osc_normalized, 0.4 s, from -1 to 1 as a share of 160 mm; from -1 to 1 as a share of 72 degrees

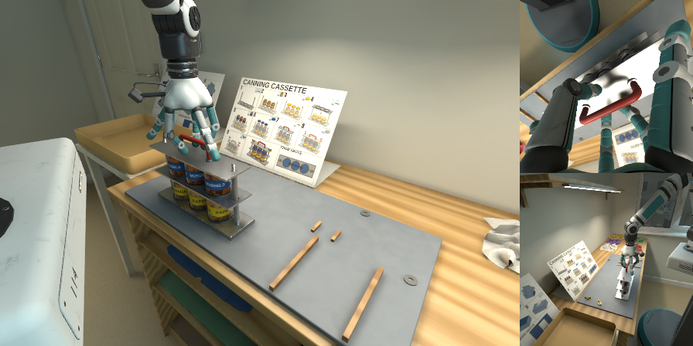R 368 319 1016, -2 -3 -100, 91 40 -2, 34, tips 0 -25 146, 109 -36 133, 15 20 146, -14 20 146, -112 -36 130. Base. Camera 227 -247 1252, 43 76 -48, 87 -49 -1

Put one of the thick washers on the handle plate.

[0.001, -0.001, 0.186, 0.000, 0.000, 0.000, 0.57, 0.000, 0.000, 0.000, 0.000, 0.000, 0.000, 0.000, 0.000, 0.000, 0.000, 0.000, 0.000, -0.004, 0.001, -0.006, 0.000, 0.000, 0.000]
